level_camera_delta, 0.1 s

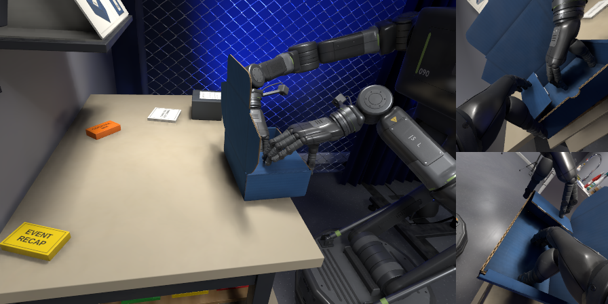R 112 417 694, 3 100 -1, 17 -2 -98, 80, tips 15 -2 125, 21 92 126, 4 94 125, -12 95 121, -27 96 106. L 172 357 577, -29 95 -10, 95 30 6, 96, tips 15 12 123, 21 -105 124, 4 -107 125, -13 -107 122, -28 -103 103. Base. Camera 1234, 4 50 86, 100 -8 0

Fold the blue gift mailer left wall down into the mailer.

R502513503500500499484t500511501i500498500m500498500r500500500l500500500 L498505501487497491500t500500500i501500500m500500500r500501500l500499499 B500500500
